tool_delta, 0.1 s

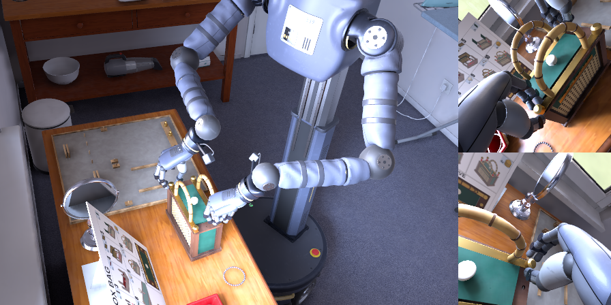R -81 1054 1023, 0 100 1, -97 0 -26, 16, tips 14 31 124, 24 62 125, 6 63 125, -10 41 57, -22 41 51. L 70 1055 891, 0 100 1, 100 -1 3, 16, tips 15 -32 124, 24 -64 125, 6 -61 126, -10 -41 57, -22 -40 52. Base. Camera 1202, 6 67 74, 100 -9 0

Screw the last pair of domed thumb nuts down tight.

R499500500500501448501t500500500i500501500m500500500r500500500l501499501 L501499499501499454502t500500500i500499500m500499500r500499500l501500500 B500500500
